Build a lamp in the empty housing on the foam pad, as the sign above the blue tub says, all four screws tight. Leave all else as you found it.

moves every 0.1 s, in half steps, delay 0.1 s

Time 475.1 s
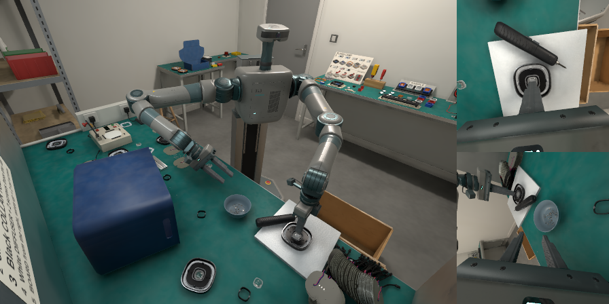C535 R503668442575565486436576512050e393606510 L575691391500600500565500576000e611612468

Re500502496
Re500502496
Re501488493 L501498504e488504503
Le489498500
Re503484492 Le490498502
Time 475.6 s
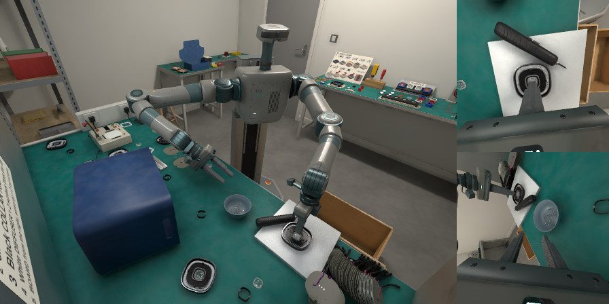C535 R503669442575565486436576512050e393605510 L575691391500600500565500576000e611612468

hold
hold
hold
hold
hold
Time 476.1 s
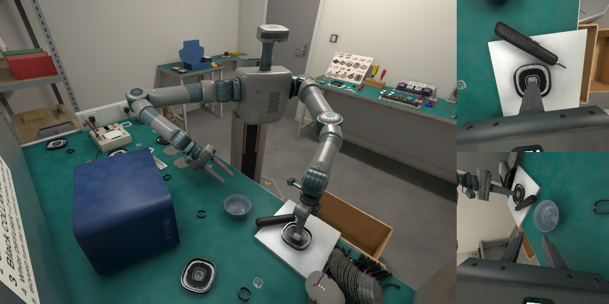C535 R503668442575565486436576512050e393604509 L575691391500600500565500576000e611611468

hold
hold
R487506490510518509508
R473516476520538518500
R461526466527554524500
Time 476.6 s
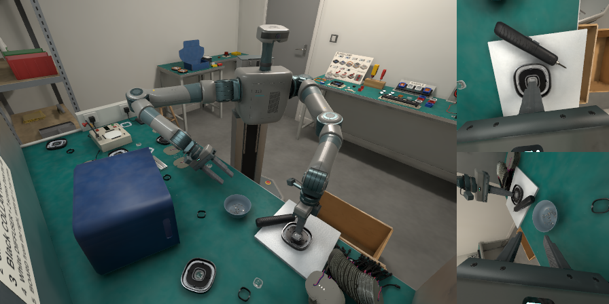C535 R502669441573567484435574517058e393604509 L575691391500600500565500576000e611611468

R457530461530560527500
R452530461533562528500
R451528459533564530500
R449528460533564530500
R450528462533566530500
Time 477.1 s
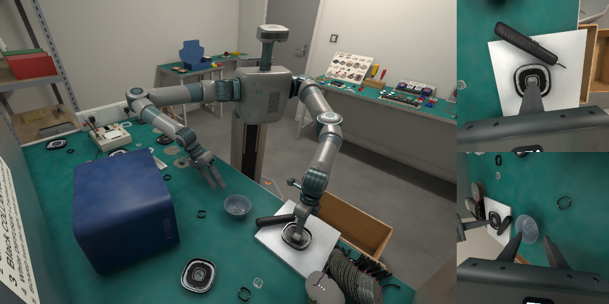C535 R493676433550583476439553558058e395601504 L575691391500600500565500576000e611611468

R451528464533566530500
R450528466533566530500
R451528468533564530500
R451528470533564530500
R452526472535564529500
